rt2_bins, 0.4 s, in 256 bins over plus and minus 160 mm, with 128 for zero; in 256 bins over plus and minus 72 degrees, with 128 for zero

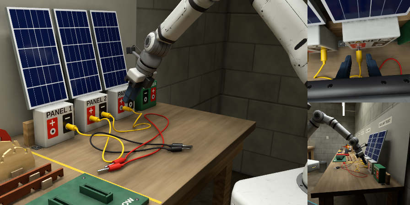R 712 234 88, 40 27 -87, 55 -84 -1, 32. Camera -331 595 375, 88 -39 -26, -39 -92 3

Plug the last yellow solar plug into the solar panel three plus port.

0 128 128 121 128 128 128 180
